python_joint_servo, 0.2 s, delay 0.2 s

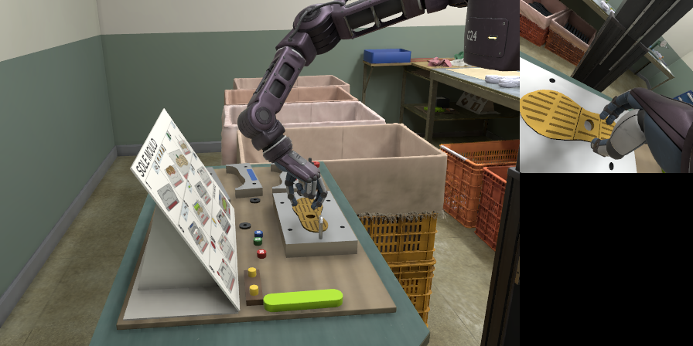R joints 73 29 -118 72 122 -69 -127, 397 -134 80, 0 -1 -100, -92 40 0, 29, tips 13 19 104, 20 60 105, 5 61 105, -8 34 55, -18 33 50. Torso joints 810. Base. Camera 607 784 483, -12 -93 -34, -99 13 -2
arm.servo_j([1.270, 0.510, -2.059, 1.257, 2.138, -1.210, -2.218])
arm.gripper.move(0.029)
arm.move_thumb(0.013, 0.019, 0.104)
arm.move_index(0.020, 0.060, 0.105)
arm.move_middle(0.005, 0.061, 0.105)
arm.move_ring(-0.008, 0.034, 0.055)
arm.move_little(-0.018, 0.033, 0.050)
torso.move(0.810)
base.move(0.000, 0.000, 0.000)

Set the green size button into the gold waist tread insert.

arm.servo_j([1.234, 0.561, -1.990, 1.228, 2.202, -1.098, -2.035])
arm.gripper.move(0.030)
arm.move_thumb(0.013, 0.018, 0.105)
arm.move_index(0.020, 0.061, 0.106)
arm.move_middle(0.005, 0.061, 0.106)
arm.move_ring(-0.009, 0.034, 0.055)
arm.move_little(-0.018, 0.033, 0.051)
